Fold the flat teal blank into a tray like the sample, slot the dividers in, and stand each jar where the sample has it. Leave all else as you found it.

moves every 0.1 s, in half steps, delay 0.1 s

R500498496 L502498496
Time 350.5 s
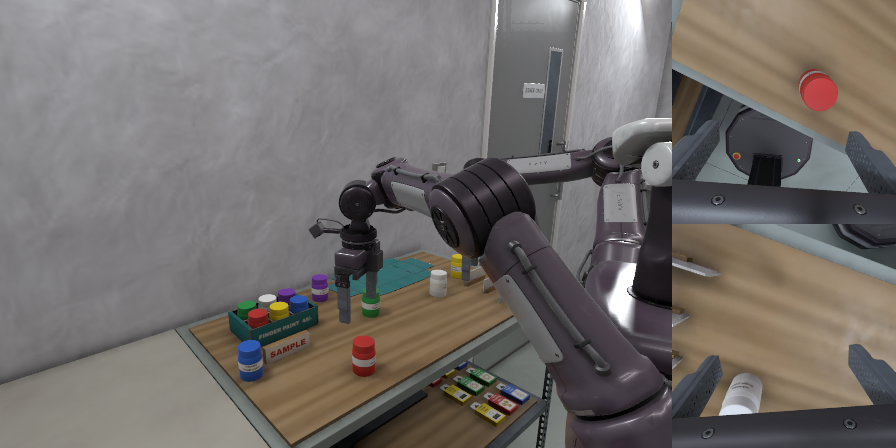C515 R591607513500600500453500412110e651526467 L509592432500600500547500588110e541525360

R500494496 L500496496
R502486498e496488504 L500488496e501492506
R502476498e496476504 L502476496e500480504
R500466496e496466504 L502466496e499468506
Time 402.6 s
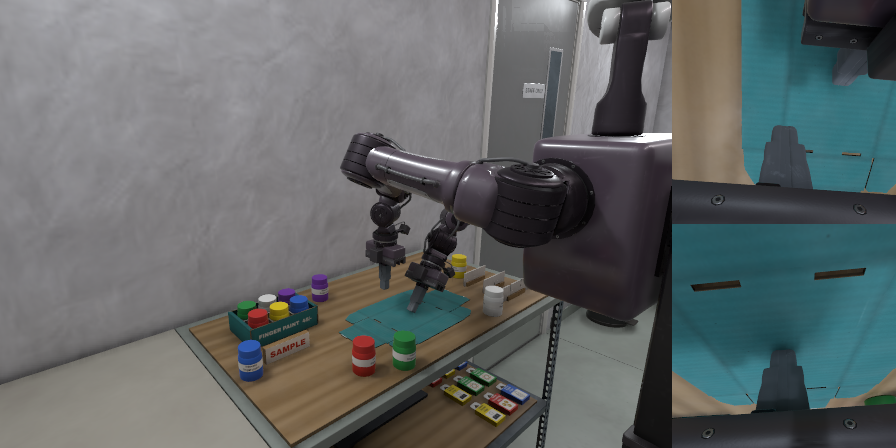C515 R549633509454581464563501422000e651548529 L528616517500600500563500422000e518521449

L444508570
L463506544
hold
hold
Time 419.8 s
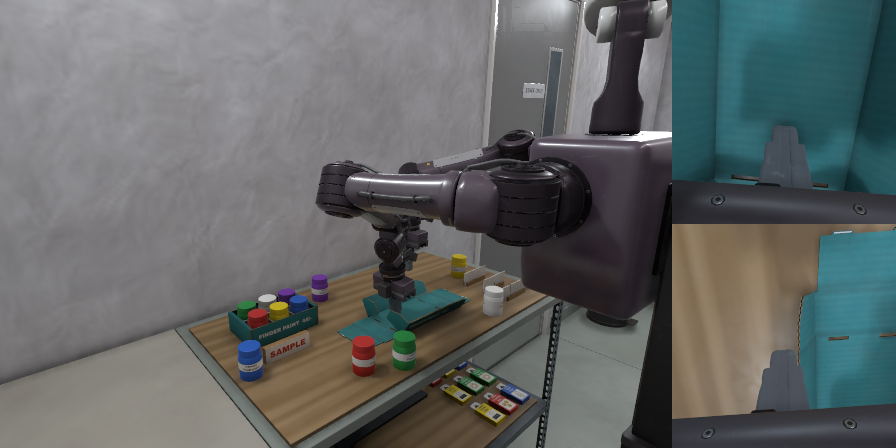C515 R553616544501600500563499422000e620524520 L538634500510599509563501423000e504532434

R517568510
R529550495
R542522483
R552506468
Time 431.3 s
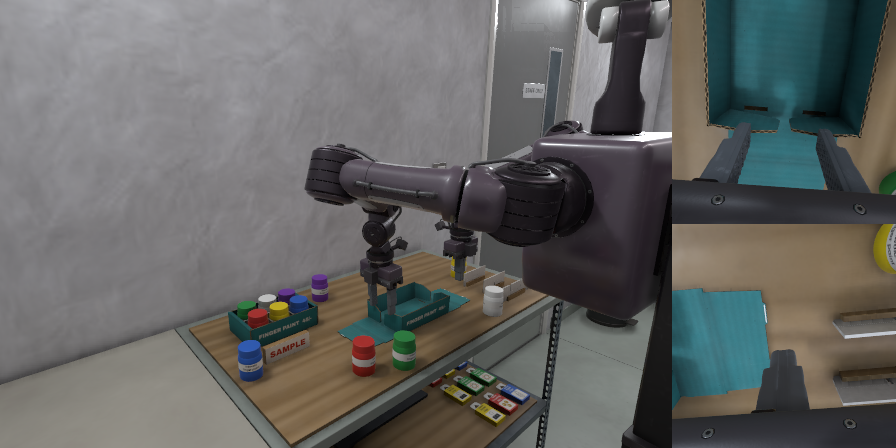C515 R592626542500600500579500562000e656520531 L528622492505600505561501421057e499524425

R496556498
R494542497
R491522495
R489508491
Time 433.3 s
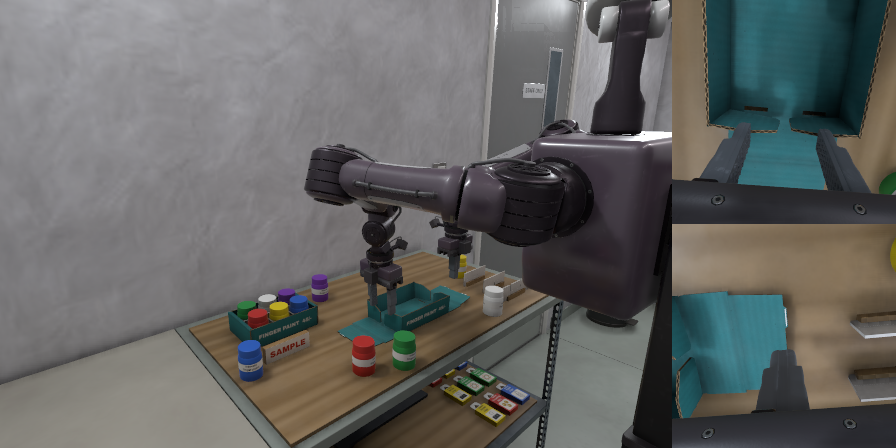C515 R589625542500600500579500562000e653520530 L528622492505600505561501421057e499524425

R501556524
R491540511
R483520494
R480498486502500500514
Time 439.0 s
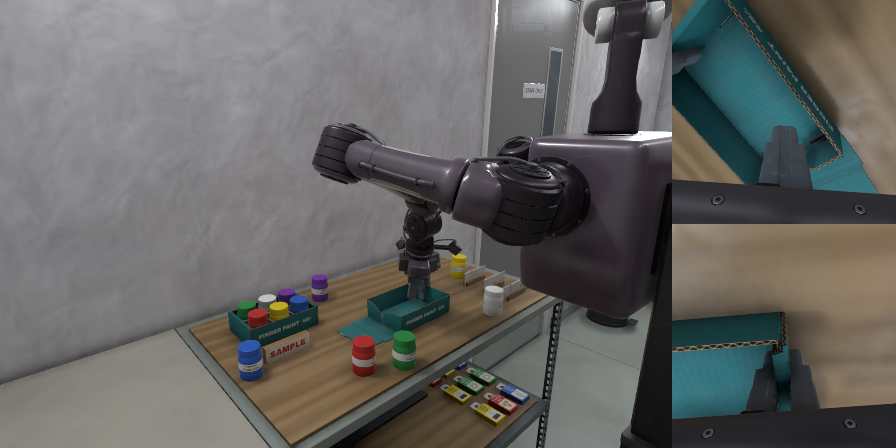C515 R563632526509599489579500562008e623528522 L550615494492596527478525406000e506514433

L570496508513562530500e552484558
L569492528510558531500e565480566
L568490552508554531500e577484569
L563496564507546529500e577494563
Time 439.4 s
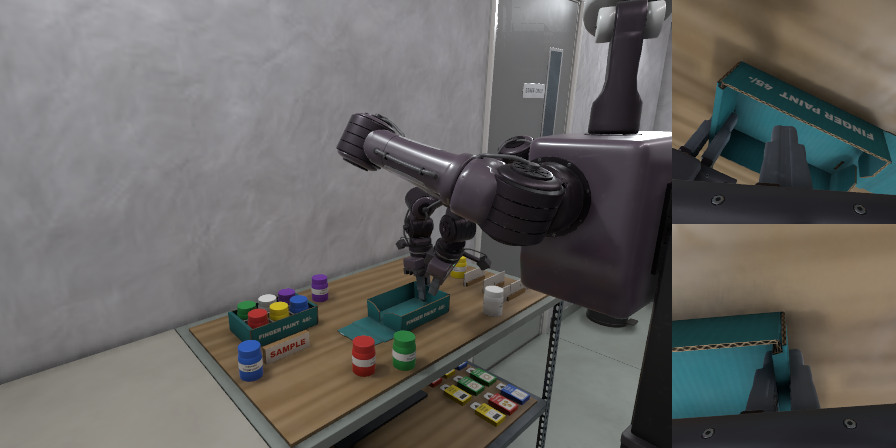C515 R563631526509599489579500562008e623528522 L565613501484590540434521428000e520510447

L551504562505538525500e572504553
L528518552502522514500
L508526539
L500518520
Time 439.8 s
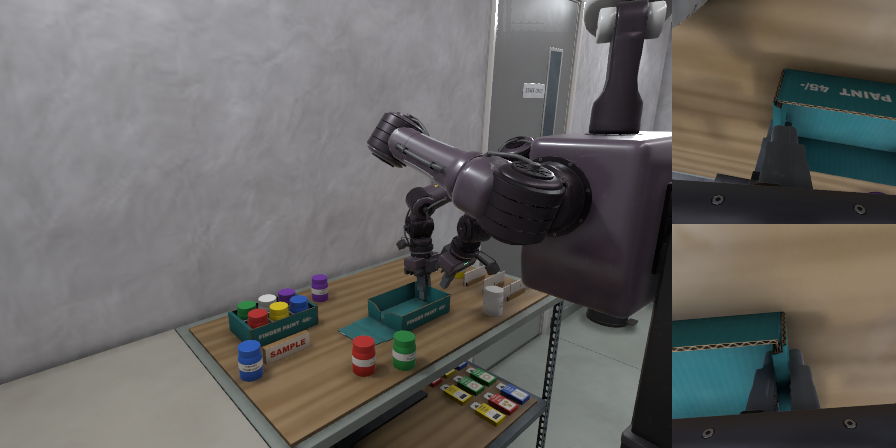C515 R563632526508599489579500562008e623528522 L572616512481588544420513441000e530511455

hold
hold
hold
hold
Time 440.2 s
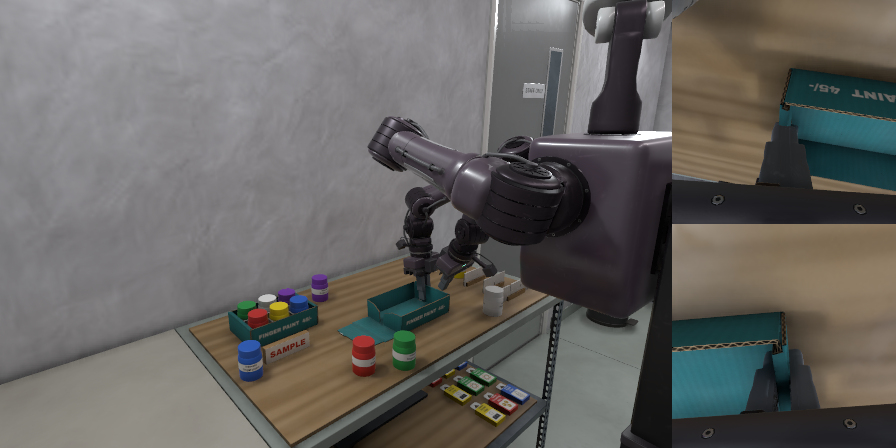C515 R563632526509599489579500562008e623528522 L572617514482588545420513441000e531513456

hold
R500502498500500500508 L498512498
R500504498 L498524496502500500500
R500506496 L500526496
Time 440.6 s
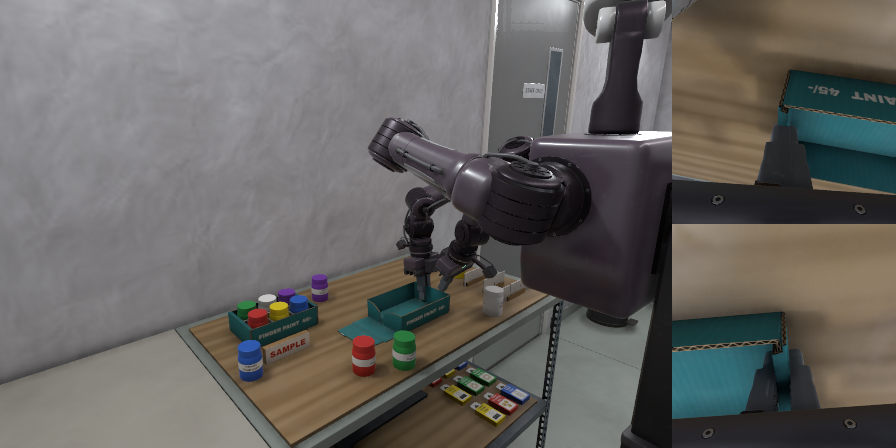C515 R563632526509599489579500562008e623528522 L572619514481587545420513441000e531514456

R500508496 L500526496
R500510496 L500532496
R500510496 L500534496
L500536496
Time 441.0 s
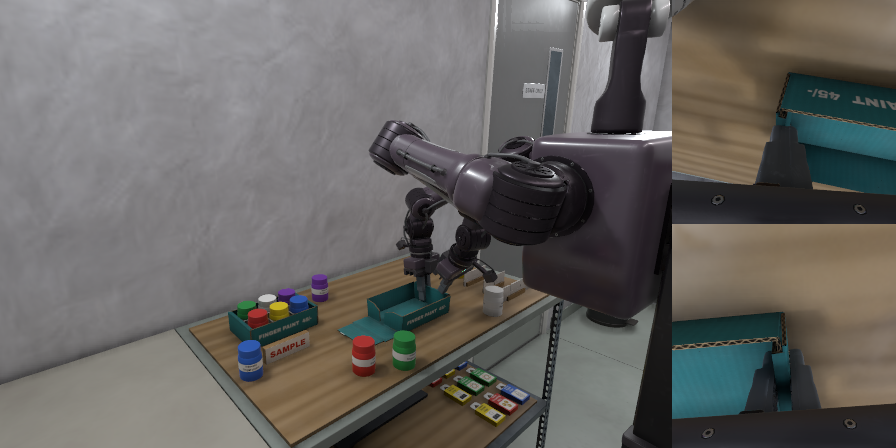C515 R563632526508599489579500562009e622528522 L572620514481586547420515441000e531515457

L500538496
L500540498
hold
L500540496
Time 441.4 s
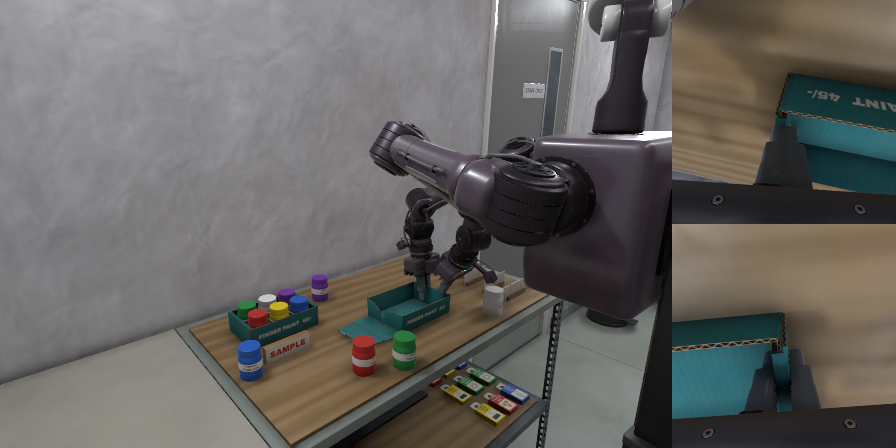C515 R563632526508599490579500562009e622529522 L572620514481586548420515441000e531516457

L500538496
R500504496 L500528496
R500500496 L500516496
L500514496
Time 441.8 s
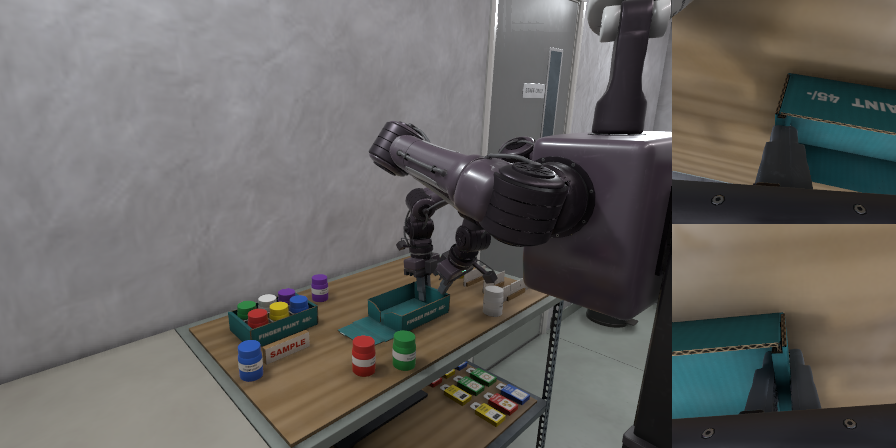C515 R563632526508599490579500562009e622529522 L572620514481586547420514441000e531516457

hold
hold
R502506496500500500490 L503492494
R502512496 L501472490
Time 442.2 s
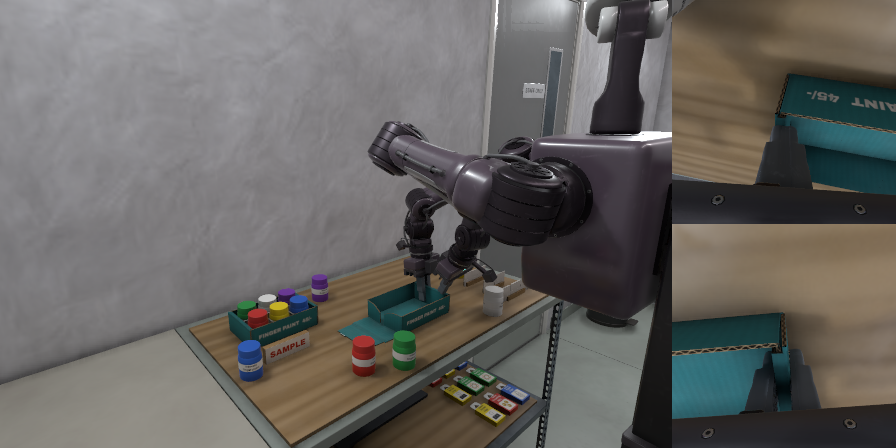C515 R563632526508599490579500562009e623529522 L572620513481587546420514441000e531515456

L499454472e492466485
L494456451498500500500
L466478442492500497500
L437500438485500494500
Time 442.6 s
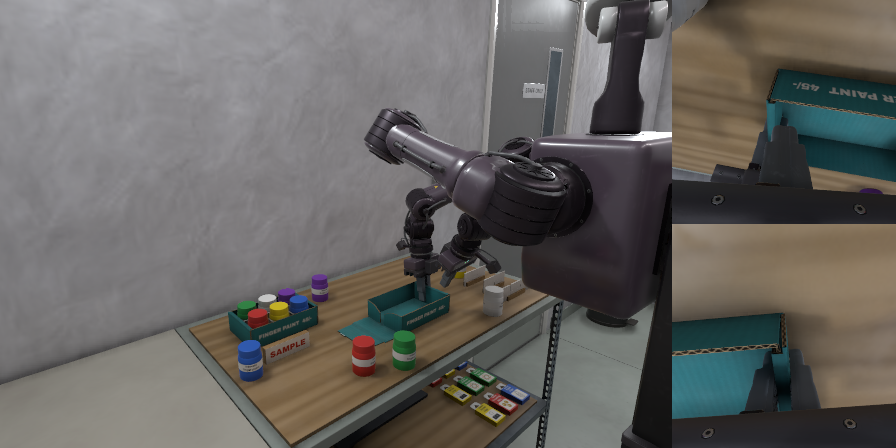C515 R563632526508599490579500562009e623529522 L569612505482588543420513441000e525509451

L413512436479500492500
L405512435477500491500e419494416
L396510442477500491500e428496411
L393506451477500491500e440498412
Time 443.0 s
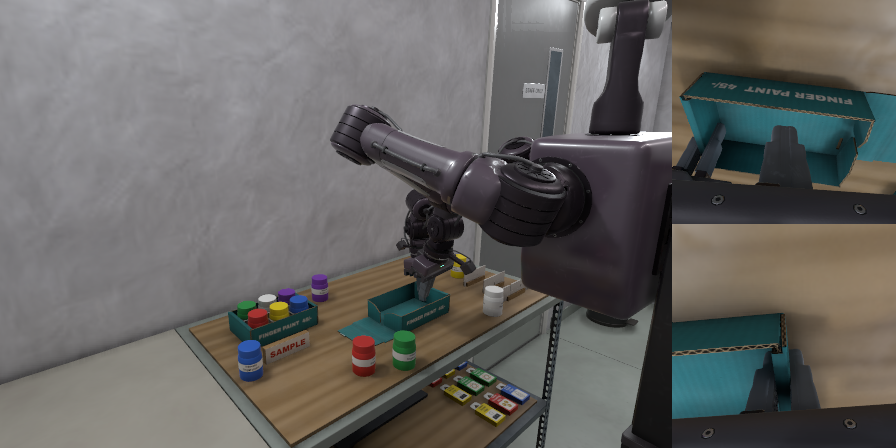C515 R563632526508599490579500562009e623529522 L552614492487594530421509440000e512508438

L390506457477500491500e443516415
L388504461477500491500e453524422
L388506459477500491500
L390506459477500491500e476522449
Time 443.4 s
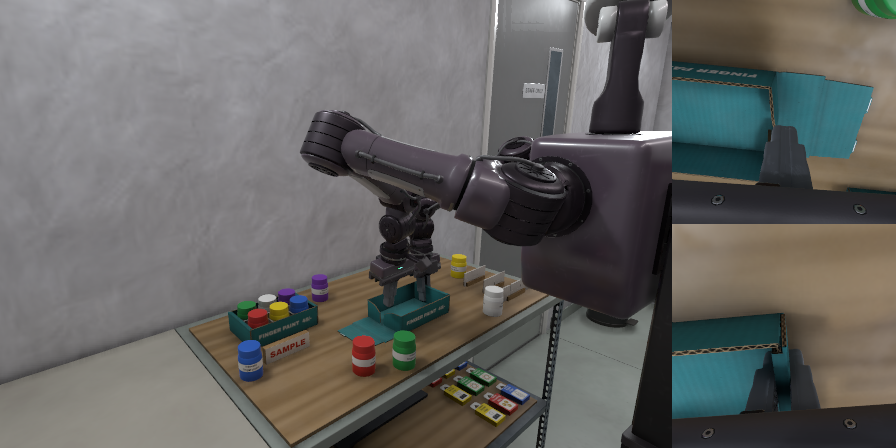C515 R563632526508599490579500562009e623528522 L524616482496599512421504438000e498511416

L400516460481500494500e482530466
L414528462485500494500e485532474
L439536469e488536482
L464536478e491532489
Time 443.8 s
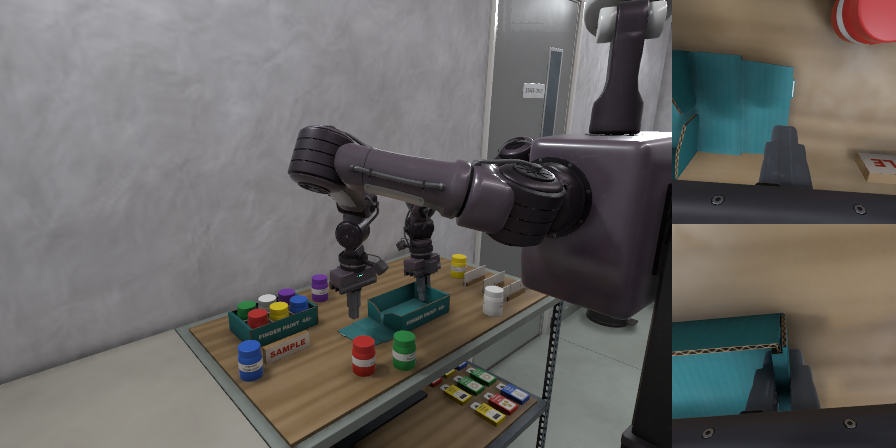C515 R563632526508599490579500562009e623528522 L505621473501600501421501438000e494518408

L485522488500500502500
hold
hold
hold
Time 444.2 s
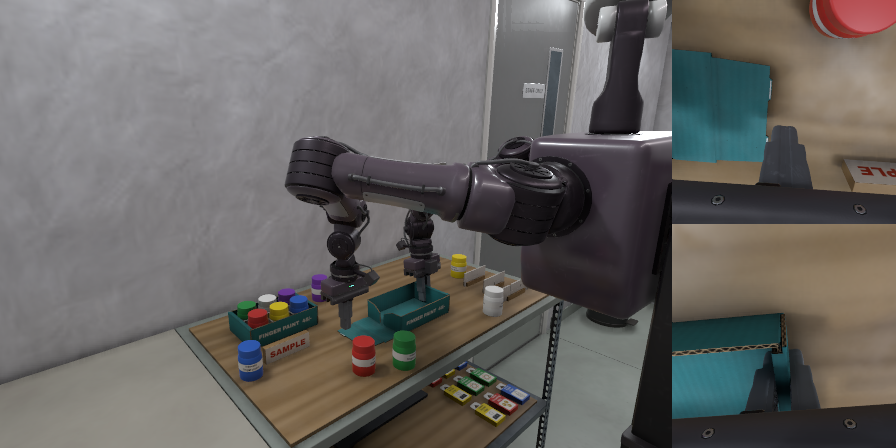C515 R563632526508599490579500562009e623528522 L503624472500600501421500438000e494519407

hold
R502512496
hold
L504498502
hold
L502500500
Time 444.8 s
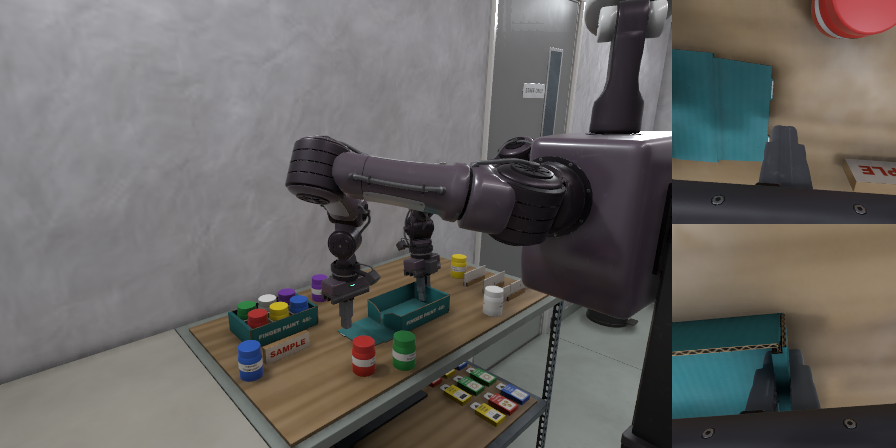C515 R563632526508599490579500562009e623529522 L504624472500600501421500438000e494519407

hold
hold
L500528502
L498554504
L500556502498502500500
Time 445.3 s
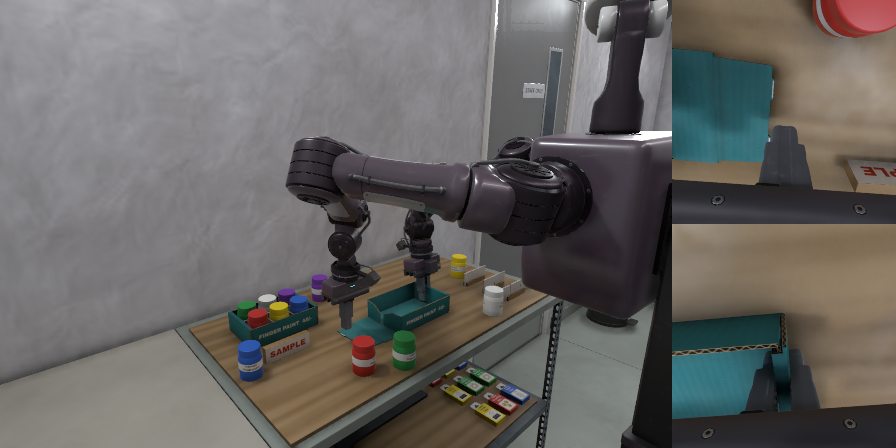C515 R563632526508599490579500562009e623529522 L503628472500600500421500438000e494522409

L504542504
L509522507
L513506510
L515502510
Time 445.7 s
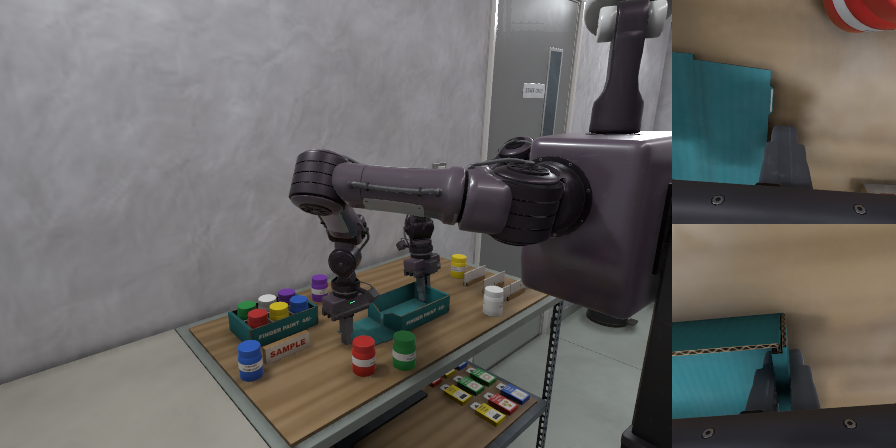C515 R563632526508599490579500562009e623528522 L503635473500600499421499439000e494525412

L515502510
L511496507
L511488507502500498500
L511476507
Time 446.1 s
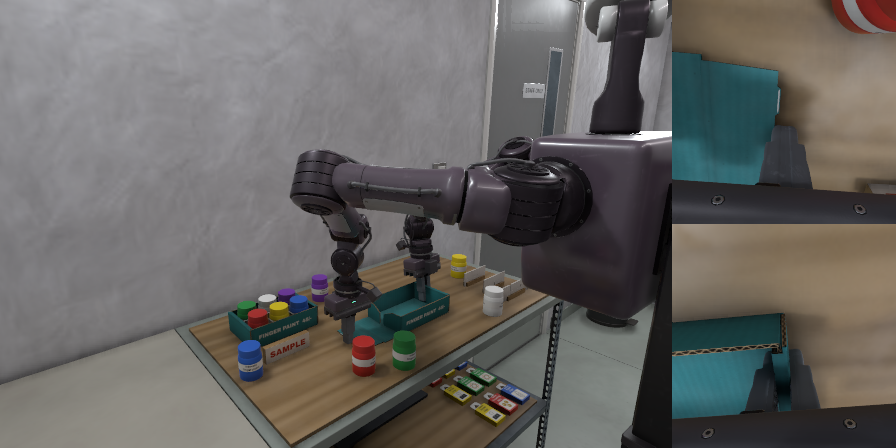C515 R563632526508599490579499562009e623528522 L505635474499600499421499438000e495525413

L511468509
L513462510
L517458512
L520456514e504476502
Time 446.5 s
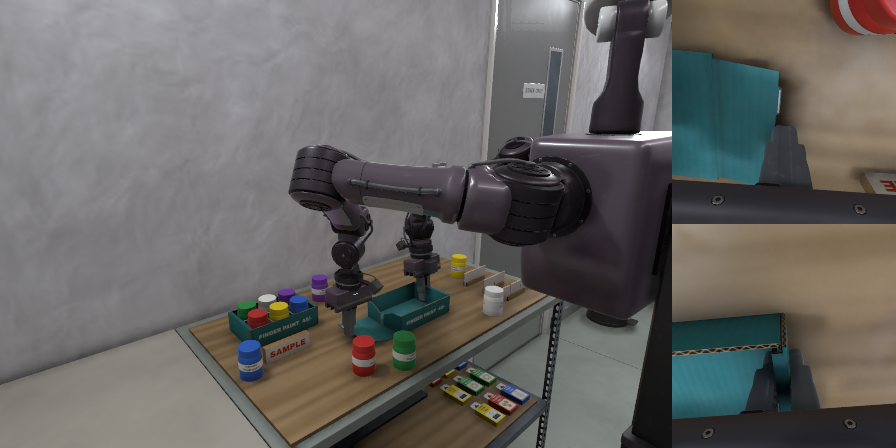C515 R563632526508599490579500562009e623528522 L506628475499600499421499438000e495522412

L522454517
L526454519
L524460519
L492494501
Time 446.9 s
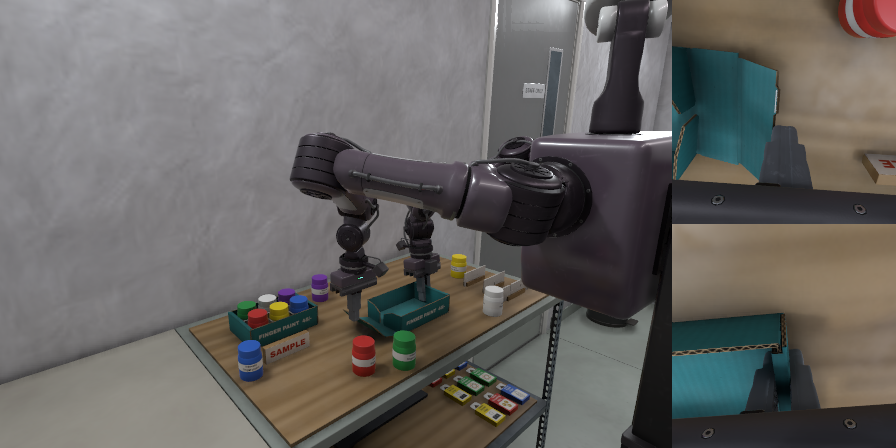C515 R563632526508599490579500562009e623529522 L510619478500600500421500438000e496517413

L458532483
L450556482
L459564493
L475556503
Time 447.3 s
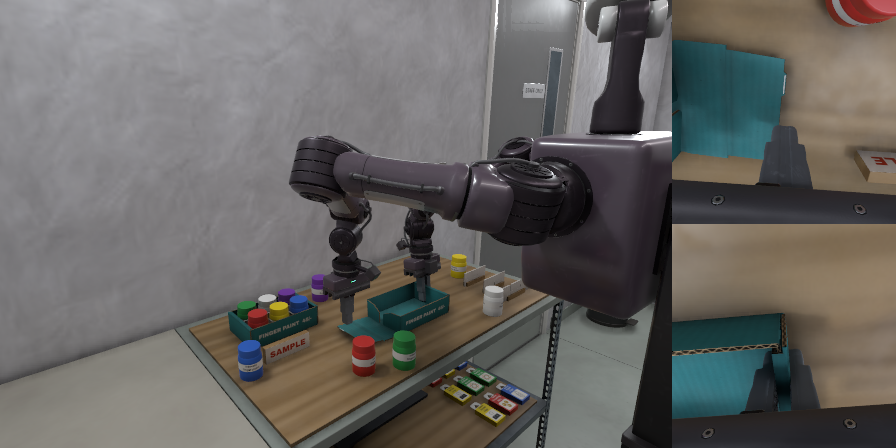C515 R563632526508599490579500561009e623529522 L502627476500600500421500439000e495522412

L493540511
L510520515
L520498516500500500514e509494525
L517464512e507480513
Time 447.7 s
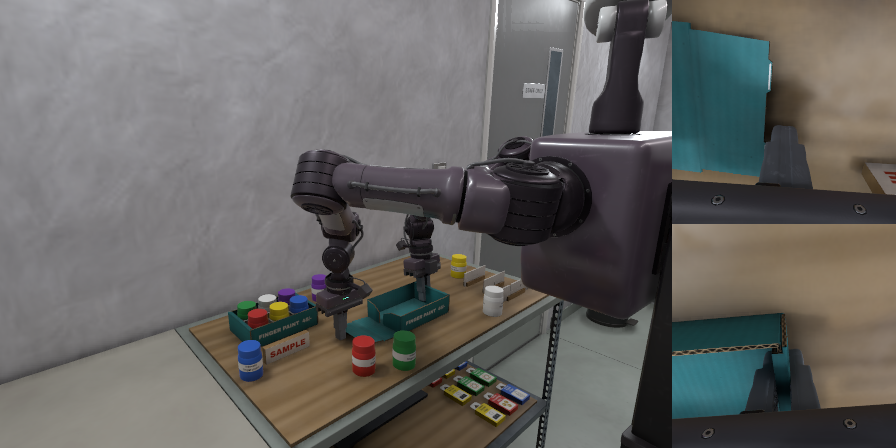C515 R563632526508599490579500562009e623529522 L501635478500600500421500438000e496525416

L517434512502500500528e502470496
L528426521
L539432529500500500540
L548446536500502498529
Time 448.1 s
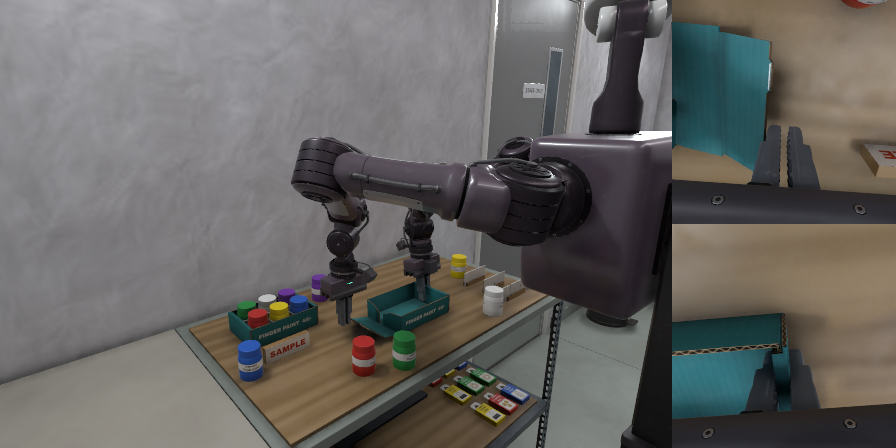C515 R563632526508599490579500561009e623529522 L503624480500600500421500438013e496519415

L548458536500500500526
L546470534500500500500
L545480531500500498503
L545496531507500491500
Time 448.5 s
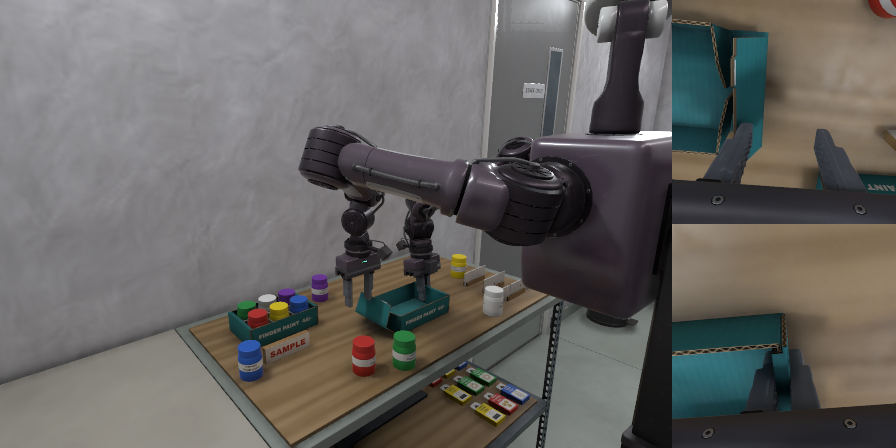C515 R563632526508599490579500561009e623529522 L514614488500600500421500439056e500516422

L544512533514500480500
L543528531524500467500
L535534526531500461500
L520524514521500474500
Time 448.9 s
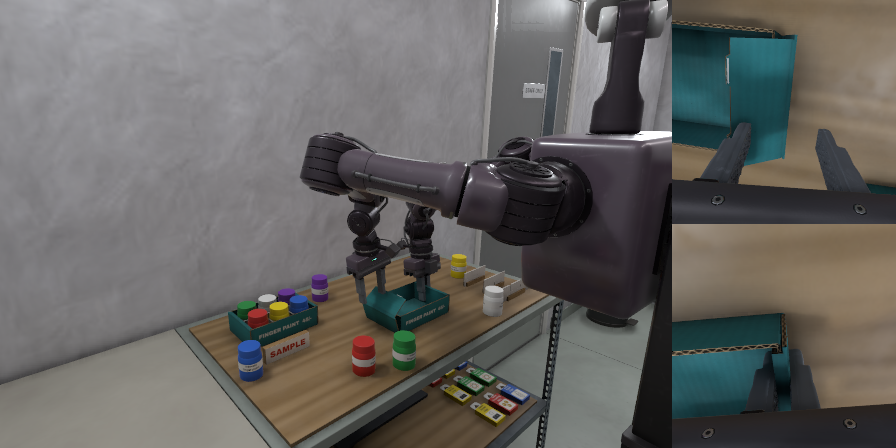C515 R563632526508599490579500561009e623529522 L523617495518597514423523440056e496523416

L506508503507500491500
hold
L502500500
hold
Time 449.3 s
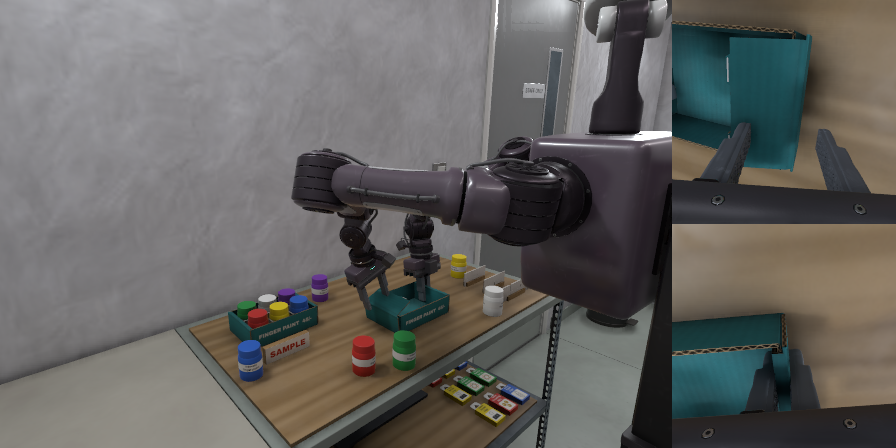C515 R563632526508599490579500561009e623529522 L525619497526595520425533442056e495525414

L500502500500500500490
L506506503505500493500e498506496
L513514510514500484482
L515520510508500487500
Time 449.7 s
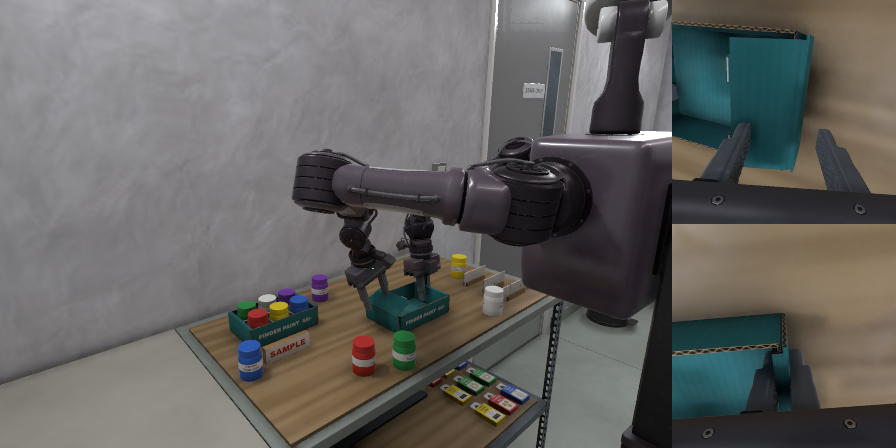C515 R563632526508599490579500561009e623529522 L526620497530593523427538443055e494527412

L511522507492500501488
L509526505476502517500
L506532503462502530500
L504534500458504533500
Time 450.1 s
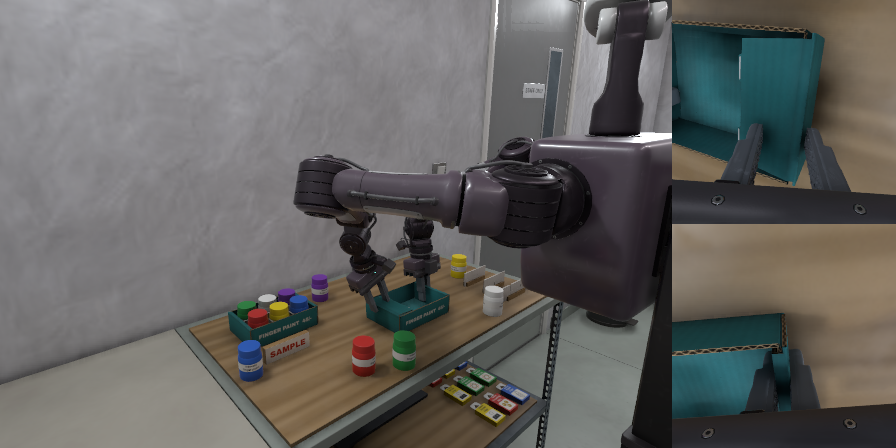C515 R563632526508599490579500561009e623529522 L527624499529594517426533442036e496527419

L502532500458504531500
L498528498467502526500
L498520496480500520486
L495512493490500513500
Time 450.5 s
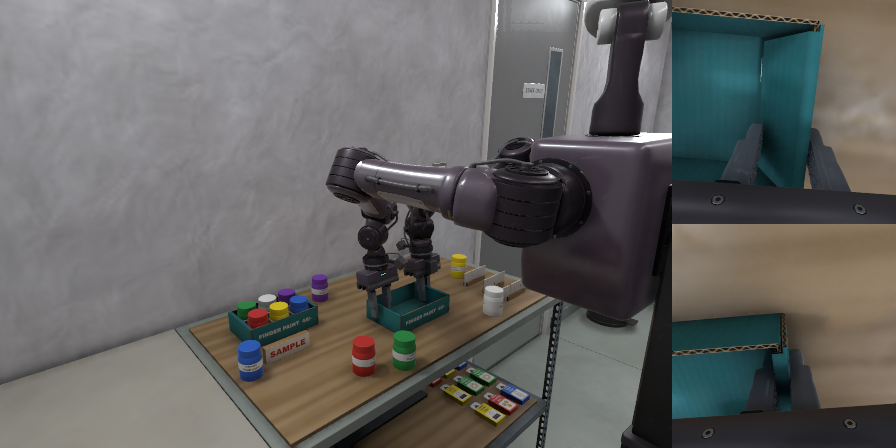C515 R563632526508599490579500562009e623529522 L528631499508599489421499439036e510527442

L493506491497502506474
L489502489500500498500
L487498488503500494465
L491498491505500495500e484494484
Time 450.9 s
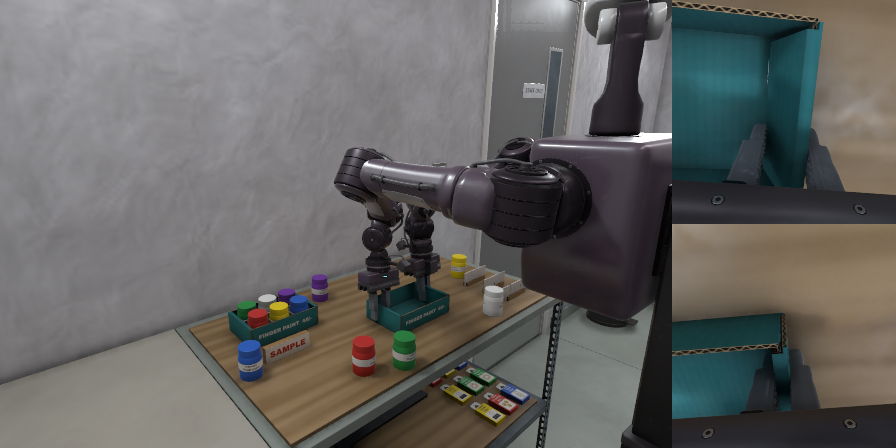C515 R563632526508599490579500561009e623529522 L526632498503599485421493439025e512527444

L500502498505500495500e491500491
L500500498502500496500e496500496
hold
hold
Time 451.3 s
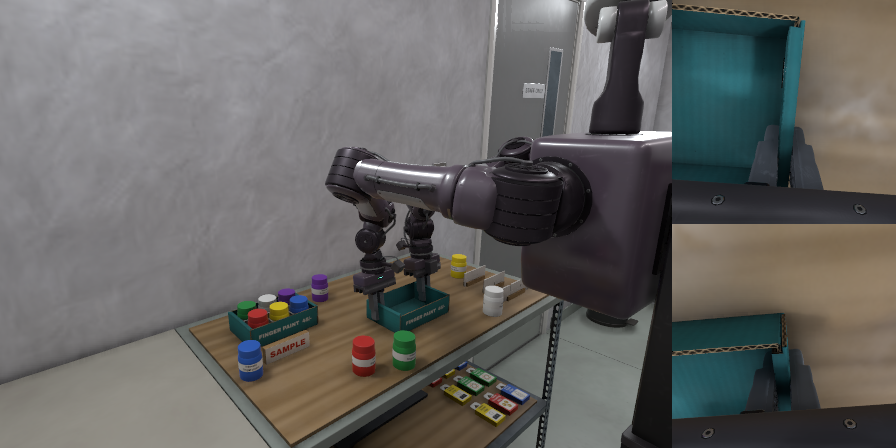C515 R563632526508599490579500562009e623529522 L525632497509599489421500439008e509526440

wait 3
L498500496
hold
hold
R502506496
R502500496498500500513
hold
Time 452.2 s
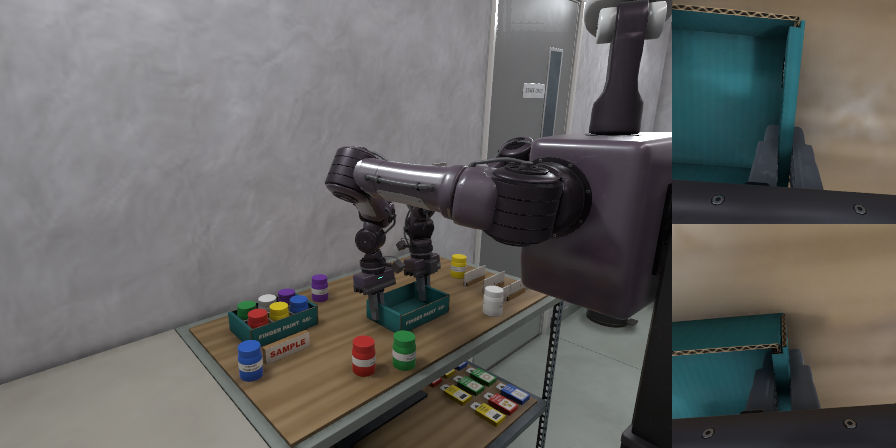C515 R563632526508599490579500562009e623529522 L525632497509599489421500439008e509526440

R504500498
hold
hold
R502498498
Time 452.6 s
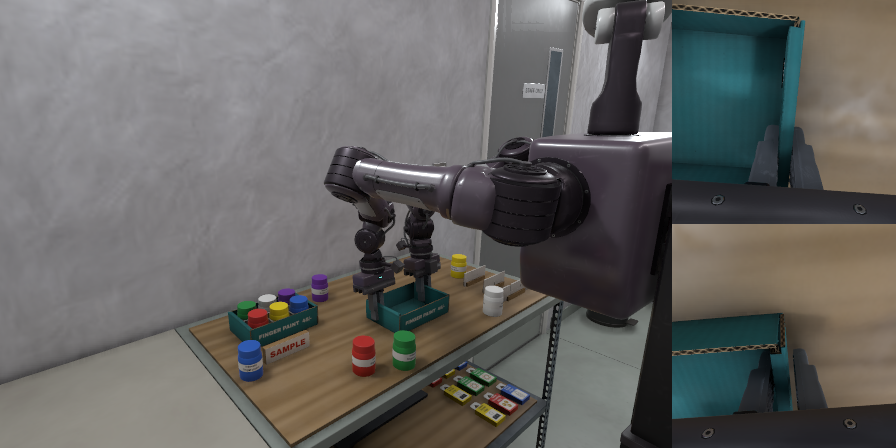C515 R563633526508599489579500562022e623529522 L525632497508599489421500439008e508526440

R502492498
R502462498
R500430496500500500478
R499420490504500504500
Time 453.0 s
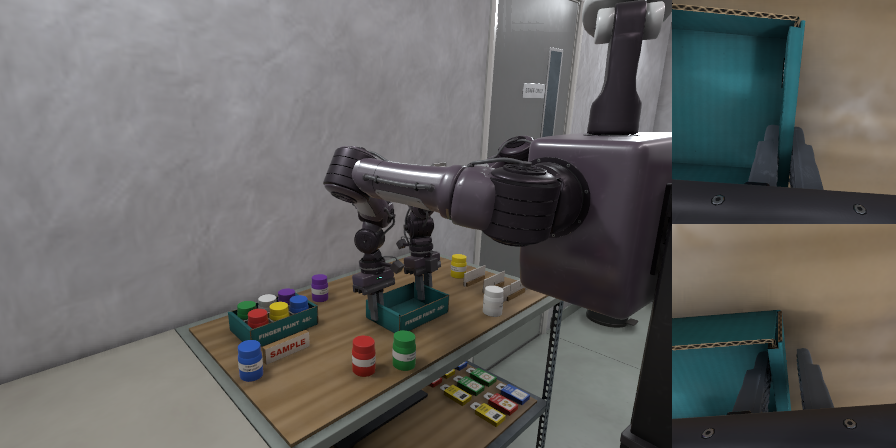C515 R563629526508599489579500562022e624527523 L525632497508599489421500439008e508526440

R499430478509500509500
R494458449516500518500e535468510
R485484420521500525500
R483494405523500529500
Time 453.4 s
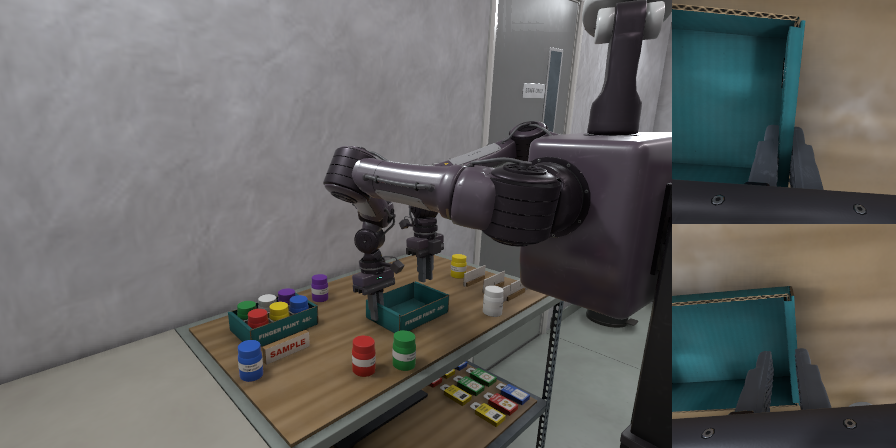C515 R561615518498600498578503562004e632517525 L525632497508599489421500439008e508526440

R481496403523502529500
R481496405523502529500
R474496408523500529500
R453492422521500525500
